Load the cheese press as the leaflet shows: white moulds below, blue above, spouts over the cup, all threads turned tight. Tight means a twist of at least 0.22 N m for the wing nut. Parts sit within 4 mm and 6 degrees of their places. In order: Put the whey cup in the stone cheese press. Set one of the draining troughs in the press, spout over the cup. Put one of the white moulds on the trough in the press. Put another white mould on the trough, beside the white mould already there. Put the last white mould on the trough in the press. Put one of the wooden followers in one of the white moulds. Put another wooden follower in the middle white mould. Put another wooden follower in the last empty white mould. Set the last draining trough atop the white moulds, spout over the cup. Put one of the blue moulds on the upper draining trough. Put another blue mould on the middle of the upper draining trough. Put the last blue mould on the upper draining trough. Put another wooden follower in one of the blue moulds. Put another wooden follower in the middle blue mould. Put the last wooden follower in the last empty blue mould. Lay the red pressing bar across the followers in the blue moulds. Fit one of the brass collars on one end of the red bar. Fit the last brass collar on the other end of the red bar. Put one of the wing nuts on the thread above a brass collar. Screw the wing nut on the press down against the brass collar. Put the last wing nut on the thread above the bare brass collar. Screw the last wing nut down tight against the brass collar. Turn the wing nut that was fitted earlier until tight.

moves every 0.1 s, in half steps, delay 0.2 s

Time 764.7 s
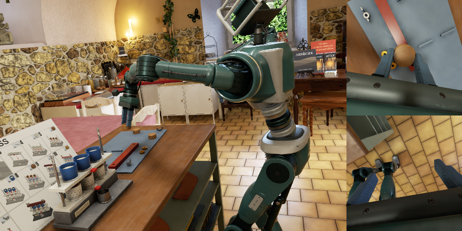C514 R564597663501600499555500583110e633513670 L430588559475595480438500578039e473523502

L457476401499484502500
L457476401498484499500
L456476399498482499500
L457478401500482500500
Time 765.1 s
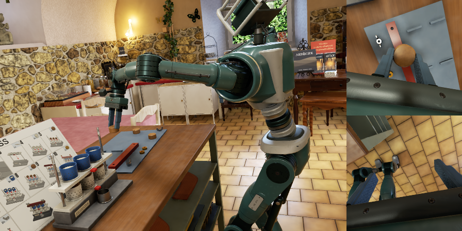C514 R564597663501600499555500583110e633513670 L422583538477595477428499570039e475522489

L458478400500482500500
L462480399500482500500
L468480397499482502500
L474484393499484502500
